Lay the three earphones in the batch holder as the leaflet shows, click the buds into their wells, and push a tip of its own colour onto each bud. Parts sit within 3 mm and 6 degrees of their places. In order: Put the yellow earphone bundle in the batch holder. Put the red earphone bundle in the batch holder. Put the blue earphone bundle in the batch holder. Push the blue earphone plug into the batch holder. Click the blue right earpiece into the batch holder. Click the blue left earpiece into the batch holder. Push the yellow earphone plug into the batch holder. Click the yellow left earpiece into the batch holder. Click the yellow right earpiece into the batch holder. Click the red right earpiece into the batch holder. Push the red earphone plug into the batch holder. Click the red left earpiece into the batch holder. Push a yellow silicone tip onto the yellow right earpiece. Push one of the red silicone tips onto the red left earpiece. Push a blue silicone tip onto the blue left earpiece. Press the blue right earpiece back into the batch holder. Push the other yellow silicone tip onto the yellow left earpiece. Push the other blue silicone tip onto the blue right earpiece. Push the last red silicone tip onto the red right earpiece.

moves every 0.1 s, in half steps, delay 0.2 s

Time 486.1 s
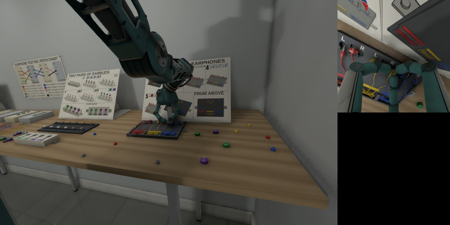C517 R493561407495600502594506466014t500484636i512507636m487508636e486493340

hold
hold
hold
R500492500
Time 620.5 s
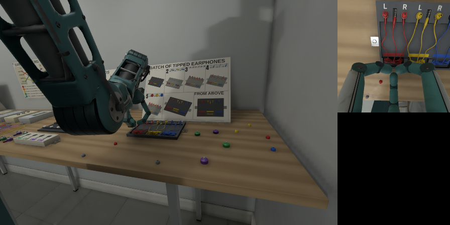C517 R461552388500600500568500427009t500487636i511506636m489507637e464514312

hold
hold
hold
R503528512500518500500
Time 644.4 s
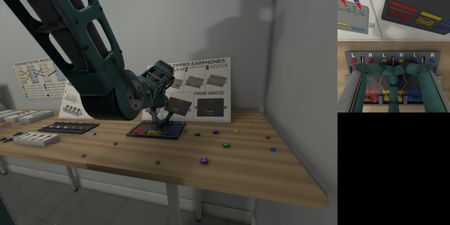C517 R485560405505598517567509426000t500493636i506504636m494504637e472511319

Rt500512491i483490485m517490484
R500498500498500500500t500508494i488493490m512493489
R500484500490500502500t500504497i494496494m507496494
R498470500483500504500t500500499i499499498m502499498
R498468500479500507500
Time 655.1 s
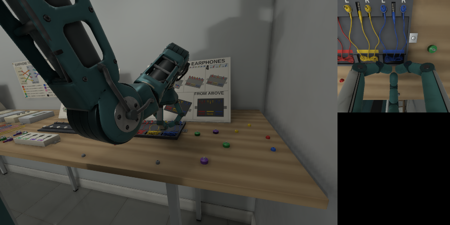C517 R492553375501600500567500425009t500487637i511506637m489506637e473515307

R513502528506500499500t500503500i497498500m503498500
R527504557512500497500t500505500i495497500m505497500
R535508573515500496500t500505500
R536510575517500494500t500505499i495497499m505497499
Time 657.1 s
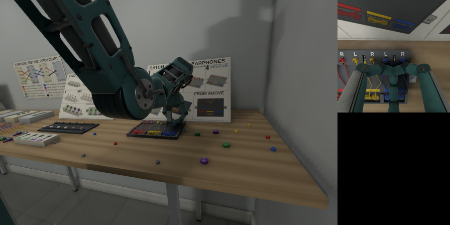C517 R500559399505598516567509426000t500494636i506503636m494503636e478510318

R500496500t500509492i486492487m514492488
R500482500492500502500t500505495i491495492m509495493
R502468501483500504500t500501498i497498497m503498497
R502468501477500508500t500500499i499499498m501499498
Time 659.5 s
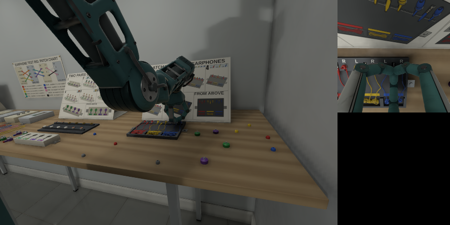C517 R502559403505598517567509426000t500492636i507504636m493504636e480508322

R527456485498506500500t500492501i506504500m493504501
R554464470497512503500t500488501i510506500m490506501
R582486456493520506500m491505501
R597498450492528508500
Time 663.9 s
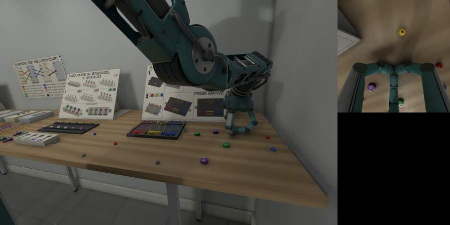C517 R555564375500600500521500402007t500489636i511506636m490506636e506498319

R482432509500496500500
R447442526500486500500
R415468540500476502500
R400488546500470502500
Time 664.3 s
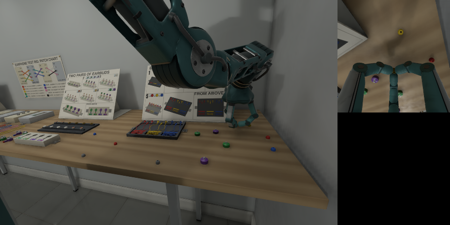C517 R554556376501600500522500402006t500489636i511506636m490506636e505499318

R395498550500466500500
R395502550500462500500
R395502550500460500500
R395502550499460502500
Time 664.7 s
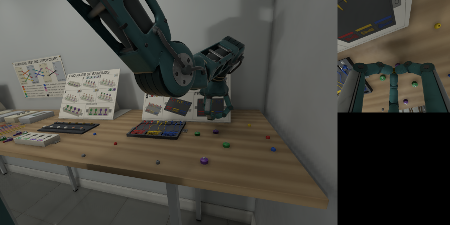C517 R534552385501600500541500409006t500489636i511506636m490506636e496502321

R395500550499460502500
R397500549500462502500
R402500546500468500500
R412500541500474500500
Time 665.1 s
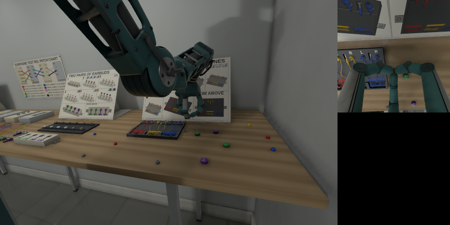C517 R512552395500600500565500424006t500489636i511506636m490506636e488502327

R430500532502482501500
R446500524502488501500
R467500515500494502500
R486500508
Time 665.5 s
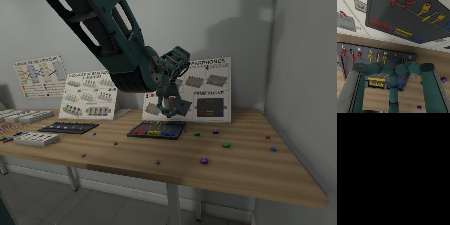C517 R493552405500600500579500439006t500489636i511506636m490506636e481501333

hold
hold
hold
hold
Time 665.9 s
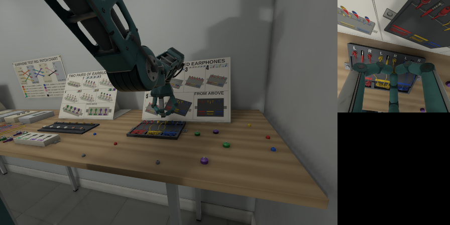C517 R490552406500600500580500441006t500489636i511506636m490506636e480500334

R501514506
R503528512
R502526510
R503516503
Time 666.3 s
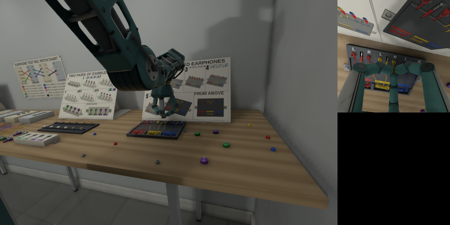C517 R490554407500600500580500440006t500489636i511506636m490506636e480500335

R500510500
R500508498
R500508498
R500508500
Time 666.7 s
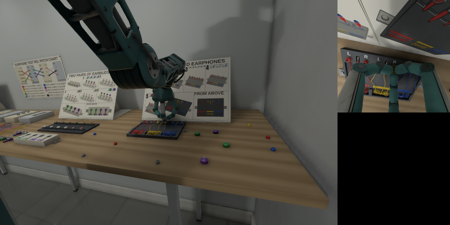C517 R490558408500600500580500441007t500489636i511506636m490506636e481499336

R500508500
R500506500
hold
hold
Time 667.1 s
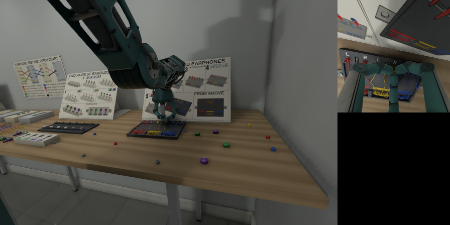C517 R490559408500600500580501441007t500489636i511506636m490506636e481499336

hold
hold
R502504500
R502506500
R502508500
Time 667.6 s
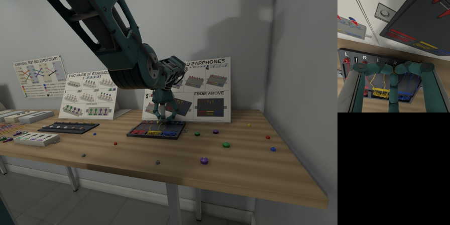C517 R490559408500600500580500441007t500489636i511506636m490506636e481499336

R502510500
hold
hold
hold
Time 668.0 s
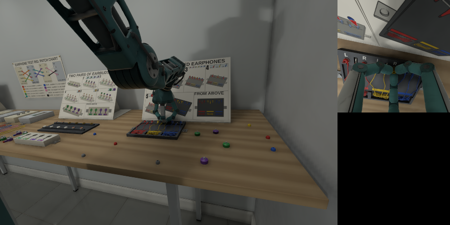C517 R490560408500600501580501441007t500489636i511506636m490506636e481499336

R502504500
R502498500
R502496500
R500492500
R500488500i497497498m504497497
R500486500
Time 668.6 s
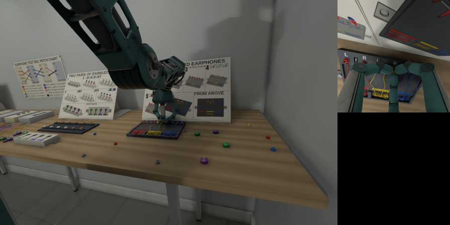C517 R490559408500600500580500441007t500488636i511506636m490506636e481499336

hold
Rt500502499m502499499
R500500500i498499499
Rt500500502i500500502m499500503
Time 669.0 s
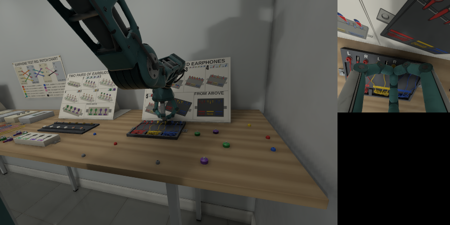C517 R490557408500600500580500440001t500490635i508505634m493504634e481499336

R497496497t500495502i504502502m495503503
R481480484t500490502i509505502m490506502
R459464469500498500500t500491500
R431472450
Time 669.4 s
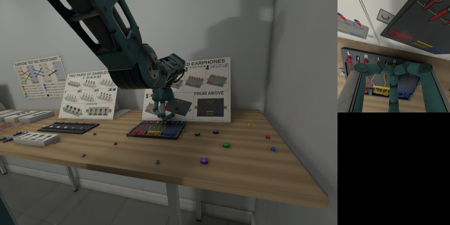C517 R490557407500600500580500440006t500488637i510506636m491505636e480500334

R412490432500496500500i502501500m498501500
R402500424498496500500
R400500423498496500500
R402502424498496500500
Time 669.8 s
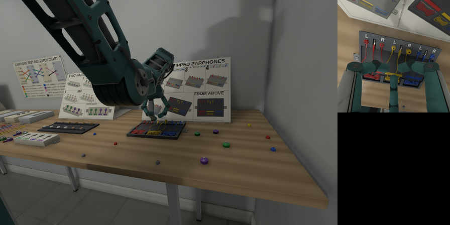C517 R478552398500600501581500442022t500481636i516509637m483510637e473508325

R404502425
R412500432498498500500
R422502439500498500500
R443510457
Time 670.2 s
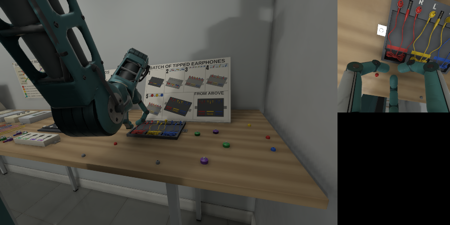C517 R457552382500600501583500444022t500481636i516509637m483510637e464515310

R461516471499498502500
R482512486
R495506495
hold
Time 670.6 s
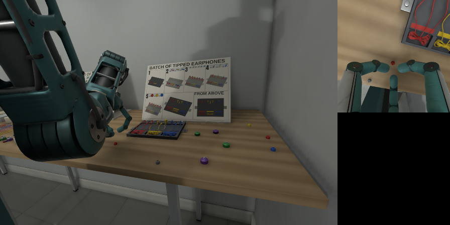C517 R444554372500600500584500445022t500481636i516509637m483510637e460518300

R500500502
hold
hold
hold
R504526499
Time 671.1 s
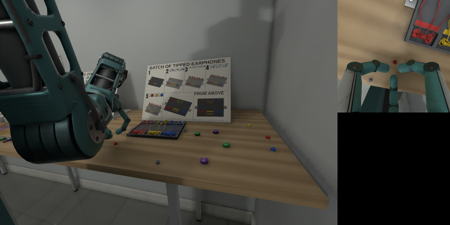C517 R443554372500600500584500445022t500481636i516509637m483510637e460518300

R506548499
R503550497
R501536498
R500520498
R500508500
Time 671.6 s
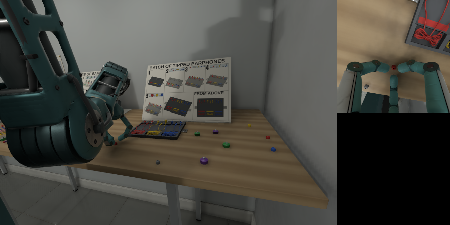C517 R444562372500600500584500445022t500481636i516509637m483510637e460518298

hold
hold
R500504500i501501500
R500506500
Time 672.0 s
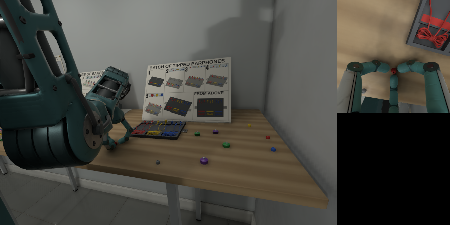C517 R444564372500600500584500445021t500481636i516509636m483510636e460518297

hold
R500506500t500500501i501501501
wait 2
Rt500504501i497498501m503498501
hold
Rt500504501i496498501m504498501
Rt500504500i496498500m504498500
Rt500504500i496498500m504498500
